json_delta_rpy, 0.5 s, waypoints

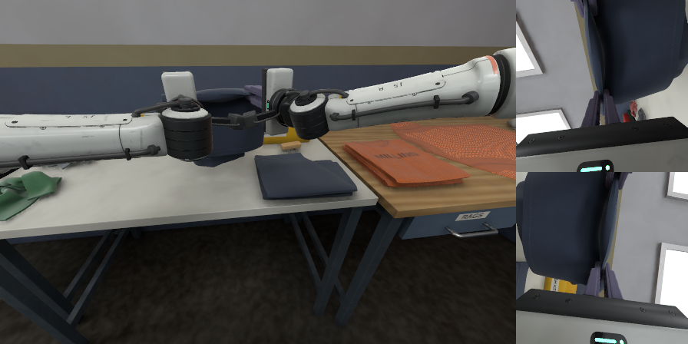R 713 -74 285, 96 29 0, 0 0 100, 9. L 670 95 284, 98 20 0, 0 0 -100, 9. Base. Head -9 32. Camera 159 -13 375, 84 -13 -52, -15 -99 0

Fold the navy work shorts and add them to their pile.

{"right": {"position": {"x": -0.1, "y": -0.4, "z": 0.5}, "rotation": {"roll": -0.3, "pitch": -0.3, "yaw": -0.2}, "grip": 0.04}, "left": {"position": {"x": -0.2, "y": -0.1, "z": 0.4}, "rotation": {"roll": 0.0, "pitch": -0.2, "yaw": 0.1}, "grip": 0.04}, "base": {"forward": 27.9, "left": -3.4, "turn_left": -14.0}, "head": {"pan": -0.1, "tilt": 0.0}}
